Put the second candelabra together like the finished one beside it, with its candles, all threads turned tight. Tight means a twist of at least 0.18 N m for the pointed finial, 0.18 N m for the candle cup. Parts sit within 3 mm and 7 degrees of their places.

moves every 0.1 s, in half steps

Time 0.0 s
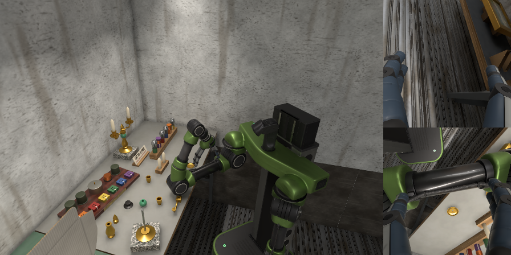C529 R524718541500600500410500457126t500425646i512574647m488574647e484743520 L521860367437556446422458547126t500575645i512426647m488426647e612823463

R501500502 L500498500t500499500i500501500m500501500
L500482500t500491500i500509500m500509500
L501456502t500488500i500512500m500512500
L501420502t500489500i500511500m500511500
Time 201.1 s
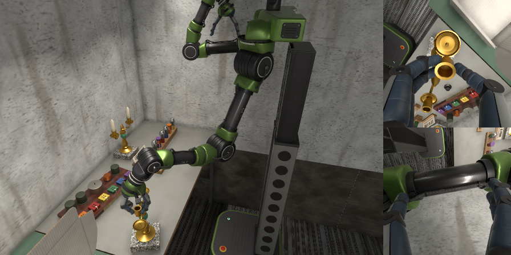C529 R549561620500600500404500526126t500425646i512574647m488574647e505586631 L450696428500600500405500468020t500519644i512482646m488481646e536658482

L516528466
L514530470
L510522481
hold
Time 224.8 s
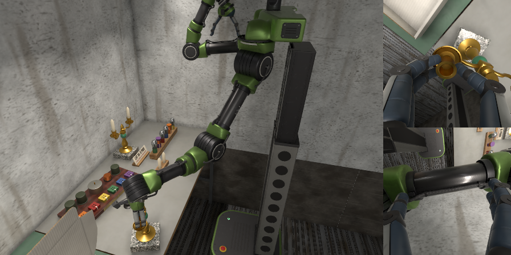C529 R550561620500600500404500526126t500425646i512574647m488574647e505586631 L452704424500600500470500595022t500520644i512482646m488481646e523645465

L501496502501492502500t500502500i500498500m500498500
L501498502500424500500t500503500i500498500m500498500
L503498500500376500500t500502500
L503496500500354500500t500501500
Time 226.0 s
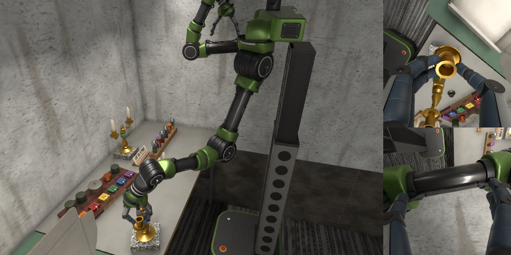C529 R549561620500600500404500526126t500425646i512574647m488574647e505586631 L452704423501600500402501478023t500521645i512481647m488481646e537658480

L501498502500624500500m500506497
L501496502501646502500t500490497i500509497m500507498
L503496503501656502500t500487496i500511497m500509498
L503494503503658503500t500484495i500513496m500512497
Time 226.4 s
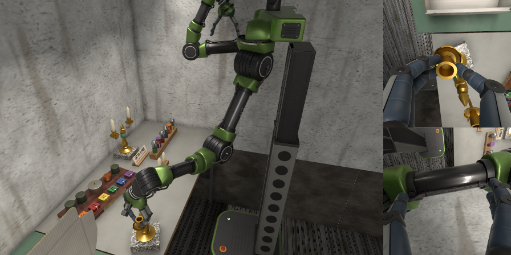C529 R549561620500600500404500526126t500425646i512574647m488574647e505586631 L452705423502600499413502549021t500520644i512482646m488482646e532654474

L501494504503660503500t500484494
L501494504503654503500t500488496i500509497m500508497
L501494504504620502500t500496499i500503499m500503499
L501494504504570502500t500501500i500499500m500499500
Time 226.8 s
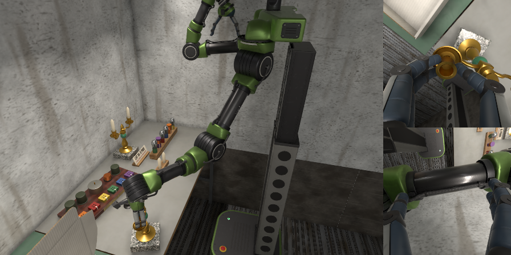C529 R550561620500600500404500526126t500425646i512574647m488574647e505586631 L452705424500600499469501595022t500520645i512482646m488482646e523645465

L501494502503494500500t500502500i500498500m500498500
L501496502500426500500t500503500i500497500m500497500
L503496500500378500500
L504496502501360502500
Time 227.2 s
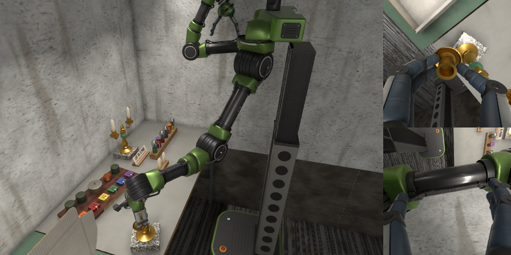C529 R549561620500600500404500526126t500425646i512574647m488574647e505586631 L451704423501600499440501580028t500523645i512479646m488479646e525647467

L503496503503376503500i500498500m500498500
L503496503503404503500i500498500m500498500
L501496502501428502500t500501500i500498500
L501498502498442501500
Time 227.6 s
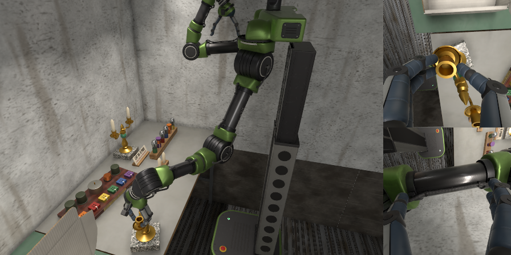C529 R550561620500600500404500526126t500425646i512574647m488574647e505586631 L452704423500600501408500538030t500524645i512477646m488477646e532654473

L501498502498446501500m500499500
L503498503498442501500
L504496502500416500500
L504498502500394500500t500497500i500504500m500504500
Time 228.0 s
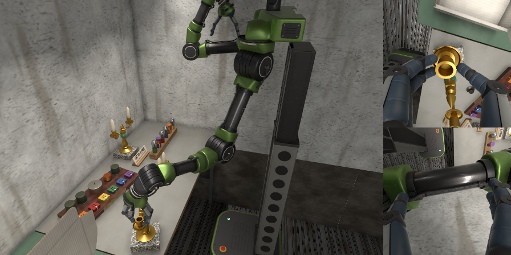C529 R549561620500600500404500526126t500425646i512574647m488574647e505586631 L452704423501600500400501504031t500524645i512476646m488476646e535656477

L503498500498404501500i500505500
L501496502498434501500t500496500m500504500
L500496500498466501500t500499500i500501500m500501500
Lt500490497i500507498m500507498
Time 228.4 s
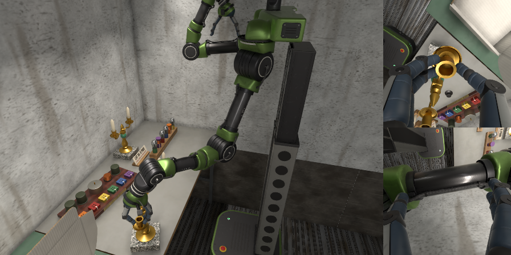C529 R550561620500600500404500526126t500425646i512574647m488574647e505586631 L452704423500600500405500469025t500521645i512480647m488480646e537658481

Lt500484494i500513496m500513496
Li500513495
Li500512496m500512496
Lt500488496i500511496
L503496503500506503500t500489497i500510497m500510497
L503498503500546500500
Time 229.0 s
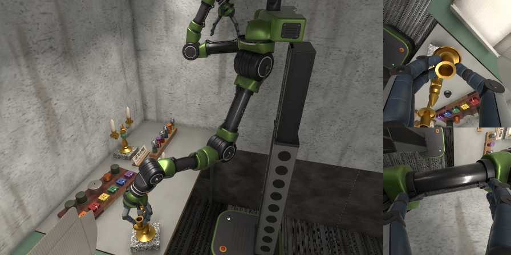C529 R550561620500600500404500526126t500425646i512574647m488574647e505586631 L452704423500600500405500468020t500519644i512482646m488481646e537658481

L503498503500590500500t500490497
L503498503500628500500i500509497m500509497
L503498503501648502500t500491497i500507498m500507498
L503498503501656502500t500492497
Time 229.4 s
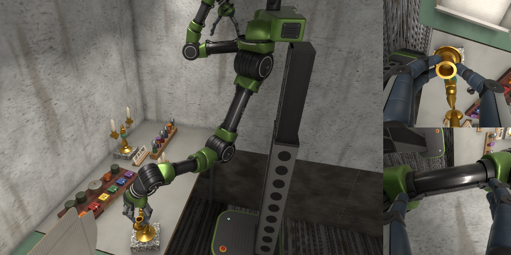C529 R549561620500600500404500526126t500425646i512574647m488574647e505586631 L452704423501600499402502521021t500519645i512482646m488482646e534655476

L503498503503658503500i500506498m500506498
L503498503503660503500
L504498505504652502500t500494499i500504499m500504499
L502496506503618500500t500498500i500501500m500502500
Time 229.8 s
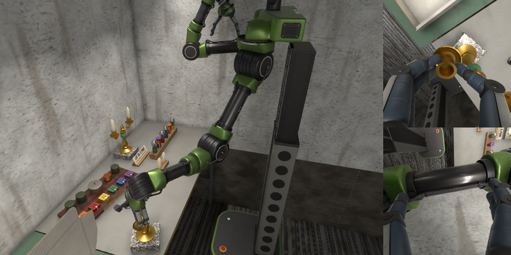C529 R550561620500600500404500526126t500425646i512574647m488574647e505586631 L452704424500600499449501586021t500520645i512482646m488482646e525647467

L501496504503568500500t500501500i500499500m500499500
L501498502502492499500t500502500i500498500m500498500
L501498502500426500500t500503500i500497500m500497500
L503498500500378500500
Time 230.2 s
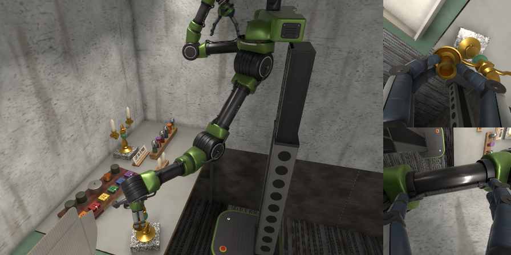C529 R549561620500600500404500526126t500425646i512574647m488574647e505586631 L451705423500600500463500593026t500522645i512480647m488479646e523645465

L504496502500354500500
L504496502500346503500t500501500i500498500m500498500
L503496503500342503500t500501500i500498500
L501496502500342503500t500501500
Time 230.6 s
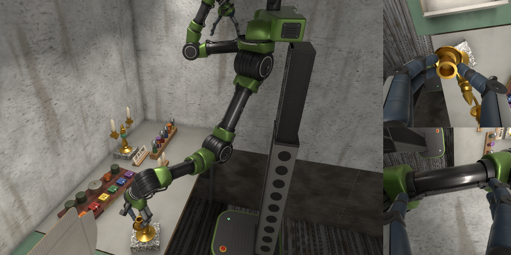C529 R550561620500600500404500526126t500425646i512574647m488574647e505586631 L452705423502600500408502540030t500524645i512477647m488477647e532654473

L501496502500348503500t500497500i500504500m500504500
L498496501499384506500t500496500i500505500m500505500
L498496501498434504500
L500496503498510504500t500495499i500504499m500503499
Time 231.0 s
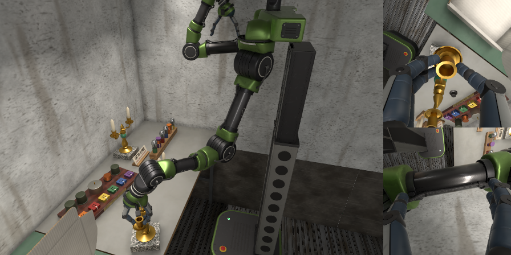C529 R549561620500600500404500526126t500425646i512574647m488574647e505586631 L452704423501600500403501474024t500522645i512480647m488480647e536658480

L503496503498576501500t500490496i500508497m500508497
L503498503500622500500t500490496
L503496503500646500500t500489496i500510497m500509497
L503496503501656502500t500488496
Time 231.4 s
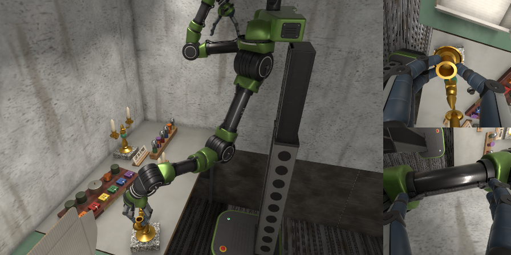C529 R549561620500600500404500526126t500425646i512574647m488574647e505586631 L452705423502600499402502521021t500520644i512482646m488482646e534656476

L503494503503660503500t500487496i500511497m500510497
L503494503503660503500i500510497
L503494503504654502500t500490497i500508498m500507498
L501494504504618502500t500497499i500502499m500502499
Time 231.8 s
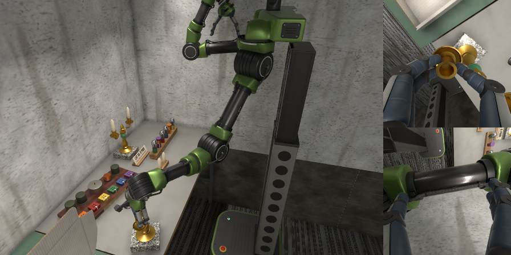C529 R550561620500600500404500526126t500425646i512574647m488574647e505586631 L452705424500600498449502586021t500520645i512482646m488482646e525648467

L501494504503570500500t500501500i500499500m500499500
L501496502503494500500t500502500i500498500m500498500
L501496502502426499500t500503500i500497500m500497500
L504496502500378500500
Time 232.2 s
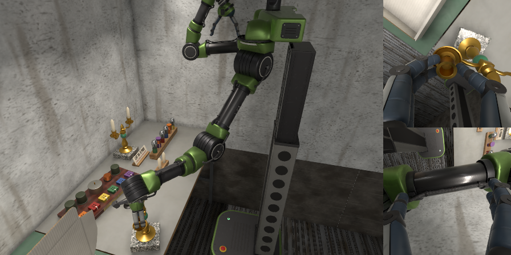C529 R549561620500600500404500526126t500425646i512574647m488574647e505586631 L451705423500600499463501593026t500523645i512480647m488480646e523645465

L504496502501354502500
L504496502500346503500i500498500m500498500
L503496503500344503500i500498500
L501496502500342503500
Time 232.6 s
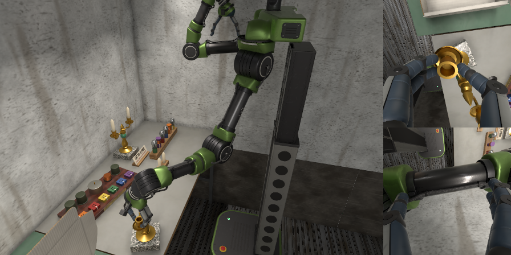C529 R550561620500600500404500526126t500425646i512574647m488574647e505586631 L452704423502600499408502540030t500524645i512477647m488478646e532654474

L500496503501350504500t500501501i500504500m500503501
L498496501499384506500t500498500i500503499m500502500
L498496501499426506500t500488496i500510497m500509497
L500496503498462504500t500476490i500518493m500517493
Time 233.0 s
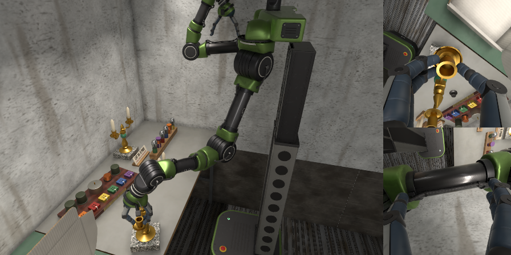C529 R549561620500600500404500526126t500425646i512574647m488574647e505586631 L452704423500600500403500474024t500521644i512481646m488480646e537658480

Lt500499500i500501500m500501500
Lt500492498i500507498m500508498
Lt500483493i500514495m500515495
L503498503500500500500t500479491i500517494m500518494
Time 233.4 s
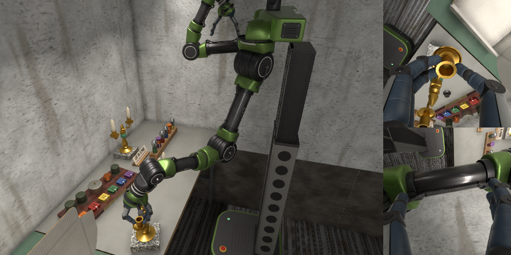C529 R550561620500600500404500526126t500425646i512574647m488574647e505586631 L452704423500600500406500467020t500519644i512483645m488482646e537658481

Lt500480492
L503496503500508500500t500483493i500514495m500515495
L503496503500546500500m500514495
L503498503500592500500t500485494i500513495m500513495
L503498503500628500500i500512496m500513496
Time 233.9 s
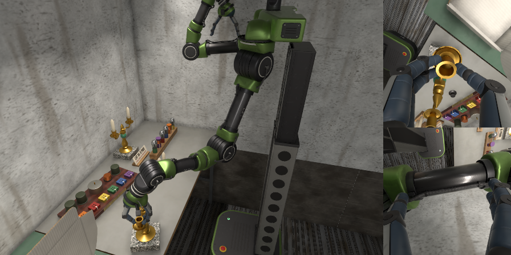C529 R549561620500600500404500526126t500425646i512574647m488574647e505586631 L452704423500600500401500484020t500519644i512483645m488482646e536658480

L503496503500648500500t500485495m500512496
L503496503501656502500t500486495
L503496503501654502500
L501496504503628503500i500511496m500511496
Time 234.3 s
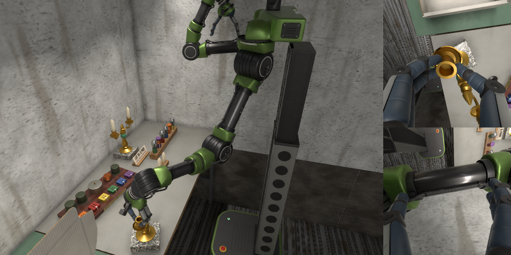C529 R549561620500600500404500526126t500425646i512574647m488574647e505586631 L452704423501600499419502558020t500520644i512483646m488483646e530652471

L503496503503598503500
L504498502500478500500
hold
hold
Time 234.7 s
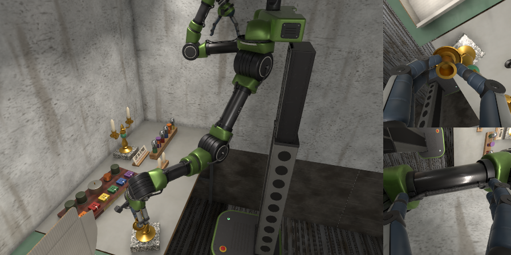C529 R549561620500600500404500526126t500425646i512574647m488574647e505586631 L452705424501600499431501572020t500519644i512483645m488482646e528650469

hold
hold
Lt500491497i500507498m500508498
Lt500498500i500502500m500502500
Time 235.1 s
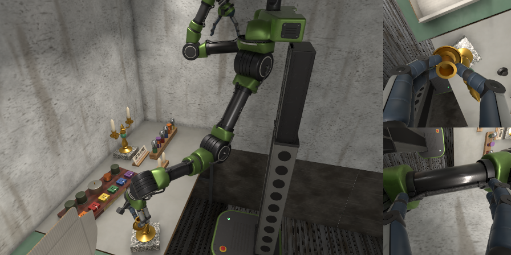C529 R549561620500600500404500526126t500425646i512574647m488574647e505586631 L452704424501600499425501566020t500519644i512483645m488482646e529651470

Lt500501500i500499500m500499500
Lt500502500i500498500m500498500
Lt500502500i500497500m500497500
hold
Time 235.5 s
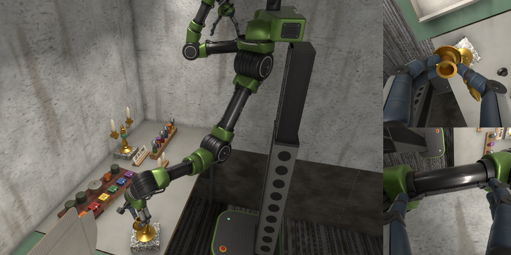C529 R550561620500600500404500526126t500425646i512574647m488574647e505586631 L452704424501600499424501565026t500522644i512480646m488479646e529651470

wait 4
L501496502
L500496500501500502500t500498501i500503500m500504500
hold
Lt500497501i500503501m500504500
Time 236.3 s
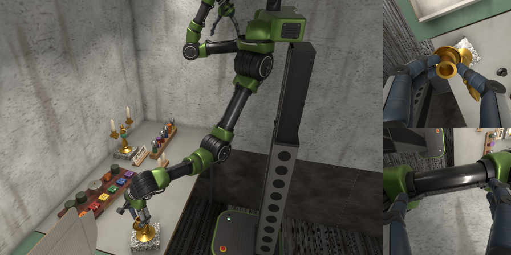C529 R550561620500600500404500526126t500425646i512574647m488574647e505586631 L451704423501600500424501565024t500522645i512481646m488480647e529651470

Lt500496499i500502500m500503499
Lt500487495i500509497m500510497
Lt500480491i500515494m500516494
L503498500500502503500t500482492i500513494m500515494
L504498502500514503500t500485494i500512496m500514495
L504496502500528503500t500488496i500510497m500512496
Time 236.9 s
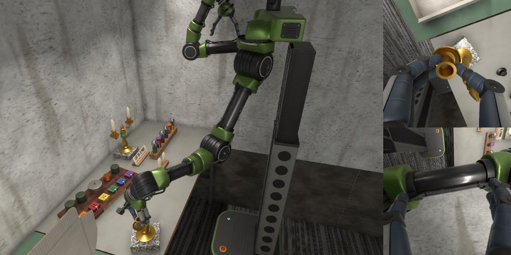C529 R549561620500600500404500526126t500425646i512574647m488574647e505586631 L451705423500600500425500566019t500519644i512483646m488482646e529651470

L504496502500540500500t500486495
L503496503500544500500t500484494i500512496m500514496
L503496503500544500500t500482493i500514495m500515495
L503496503500540500500
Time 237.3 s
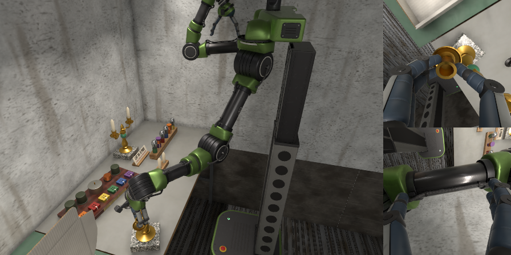C529 R549561620500600500404500526126t500425646i512574647m488574647e505586631 L451705424500600500440500580020t500519644i512483646m488482646e527649468

L504496502500530500500
Lt500483493m500514495
Li500513495
Lm500513495
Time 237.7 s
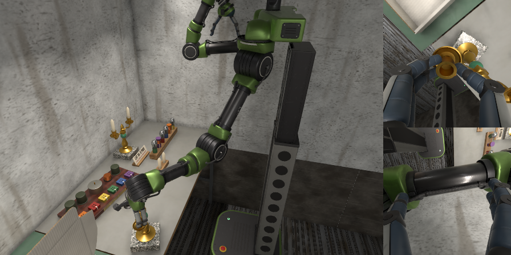C529 R549561620500600500404500526126t500425646i512574647m488574647e505586631 L451705424500600499450500587020t500519644i512483646m488483646e525647466

Lt500484494
hold
Li500512496
hold
Lt500492497i500506498m500507498
Lt500501500i500501500m500501500
Lt500501500i500499500m500498500
Lt500502500i500497500m500497500
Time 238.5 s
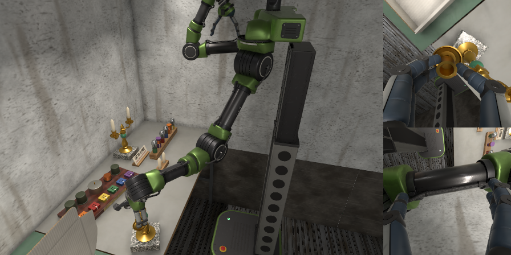C529 R550561620500600500404500526126t500425646i512574647m488574647e505586631 L452704423500600500450500587023t500522645i512482646m488482647e525647466

L501498502t500503500i500496500m500496500
Lt500505500i500494500m500494500
Lt500505500m500494500
Lt500502500m500496500
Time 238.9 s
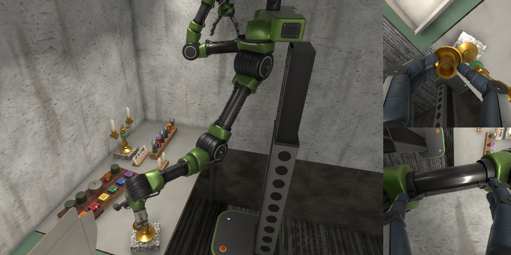C529 R549561620500600500404500526126t500425646i512574647m488574647e505586631 L451704423500600500451500587033t500526645i512476646m488476647e525647466

Li500498500
hold
L504486502t500505500i500494500m500495500
L504466502
L515456511500502503500t500502500i500499500m500499500
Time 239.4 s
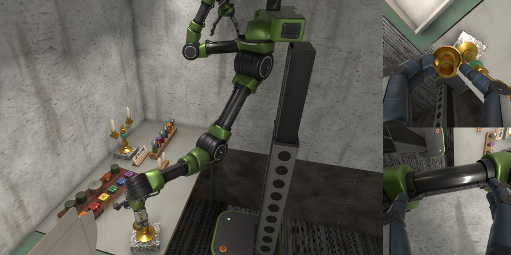C529 R550561620500600500404500526126t500425646i512574647m488574647e505586631 L452703424500600500451500587042t500530645i512471647m488471647e525647466

L534460526501506507500i500501500m500501500
L559480547500512513500
L581504570500516518500
L591522591498520523500
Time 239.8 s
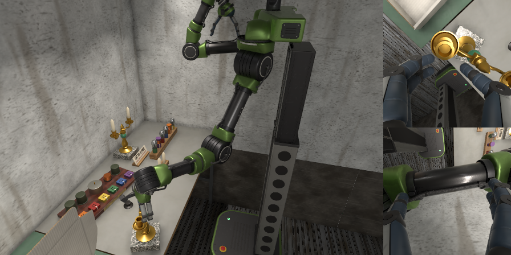C529 R549561620500600500404500526126t500425646i512574647m488574647e505586631 L458699429494600500455498589041t500530645i512472646m488472647e532653472

L587532609498524525500
L574536621498526525500
L556536630499526527500
L535536637500524526500
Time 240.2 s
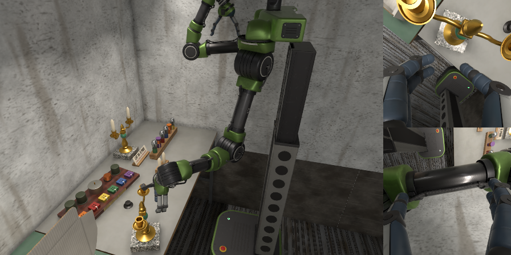C529 R550561620500600500404500526126t500425646i512574647m488574647e505586631 L469704446481598500467494594041t500530645i512472646m488472647e549663487

L518534641500524526500
L503532642500522526500
L495530644499522524500
L492530644499522524500
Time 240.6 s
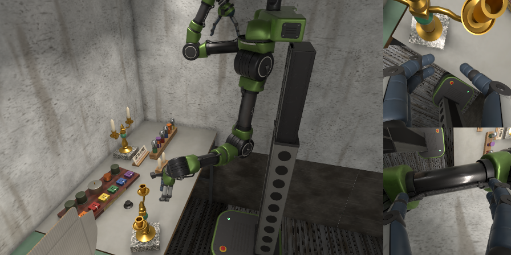C529 R549561620500600500404500526126t500425646i512574647m488574647e505586631 L470710467468595502480491598041t500530645i512472646m488472647e561666500

L489530644499522524500
L488530642499522527500
L488530642499522527500
L488530642500522526500
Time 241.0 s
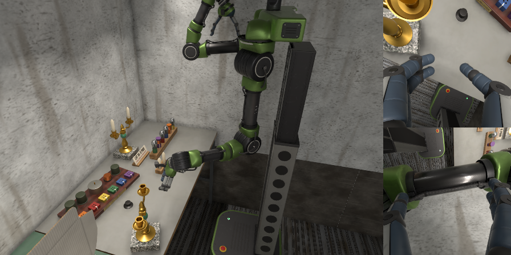C529 R550561620500600500404500526126t500425646i512574647m488574647e505586631 L468714489457590506493490599041t500530645i512472646m488472647e571666506

L488530642500524526500
L488530642500524526500
L488530642500524526500
L486530641500522526500
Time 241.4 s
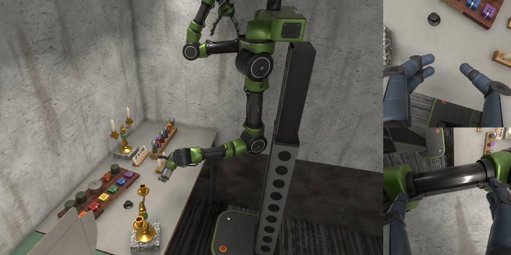C529 R550561620500600500404500526126t500425646i512574647m488574647e505586631 L465719511446584511506491599041t500530645i512472646m488472647e578666507

L488532642500522526500
L486532641500522526500
L488532642500522526500
L486530641499524524500
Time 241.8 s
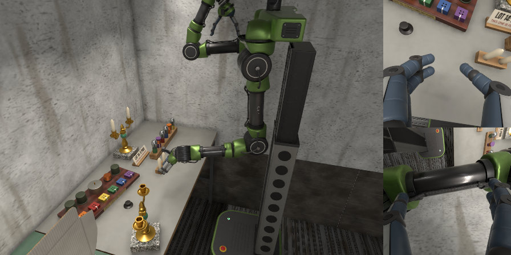C529 R550561620500600500404500526126t500425646i512574647m488574647e505586631 L463724533438576517518493598041t500530645i512472646m488472647e579665504

L485530642499524524500
L485530642499524524500
L485530639500522526500
L488528627501520523500
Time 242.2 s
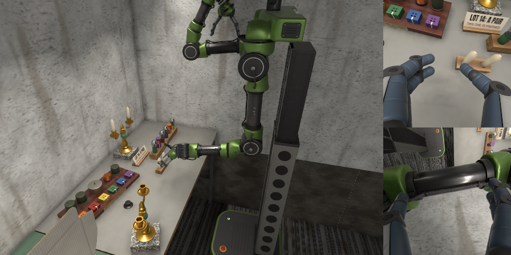C529 R550561620500600500404500526126t500425646i512574647m488574647e505586631 L460728555431568524531497595041t500530645i512472646m488472647e573666503

L490522604500516518500
L493516573500512513500
L496506542
hold
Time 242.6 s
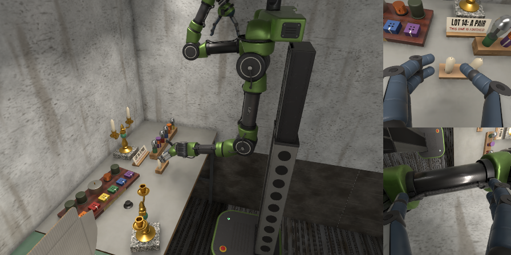C529 R550561621500600500404500526126t500425646i512574647m488574647e505586631 L459732568427562529537500593041t500530645i512472646m488472647e567666504

hold
L501498502
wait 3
L502500499
L502502499
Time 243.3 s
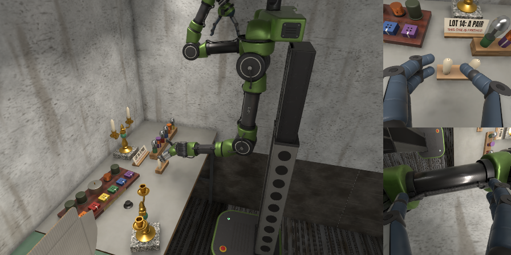C529 R550561620500600500404500526126t500425646i512574647m488574647e505586631 L458732569427562530538500592041t500530645i512472646m488472647e567666504

L500502497
hold
hold
hold
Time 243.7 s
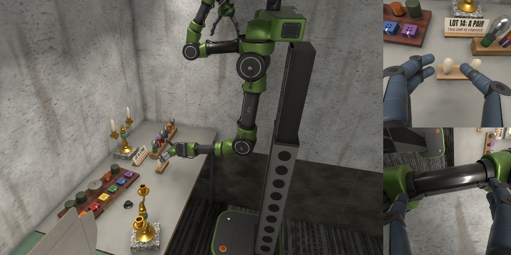C529 R550561620500600500404500526126t500425646i512574647m488574647e505586631 L458732569427562530538500592041t500530645i512472646m488472647e567666505

L508516501500504500500
L513532503500506500500
L502556509
L485568513
